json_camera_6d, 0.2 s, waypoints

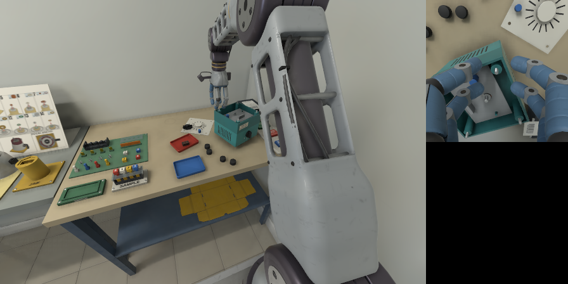R 24 -181 731, 0 78 63, -30 -60 74, 34, tips 18 -25 147, 18 25 147, -18 26 147, -18 -26 147. Base. Head -19 39. Camera 503, 0 -78 -63
{"arm": {"position": [0.024, -0.181, 0.731], "rotation": [-0.952, 0.192, -0.236, -0.305, -0.599, 0.741], "gripper": 0.034, "thumb": [0.018, -0.025, 0.147], "index": [0.018, 0.025, 0.147], "middle": [-0.018, 0.026, 0.147], "ring": [-0.018, -0.026, 0.147]}, "base": [0.000, 0.000, 0.000], "head": [-0.334, 0.677]}

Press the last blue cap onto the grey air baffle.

{"arm": {"position": [-0.027, -0.190, 0.745], "rotation": [-0.993, 0.075, -0.090, -0.117, -0.624, 0.773], "gripper": 0.035, "thumb": [0.018, -0.026, 0.147], "index": [0.018, 0.025, 0.146], "middle": [-0.018, 0.025, 0.147], "ring": [-0.018, -0.025, 0.147]}, "base": [0.000, 0.000, 0.000], "head": [-0.335, 0.677]}
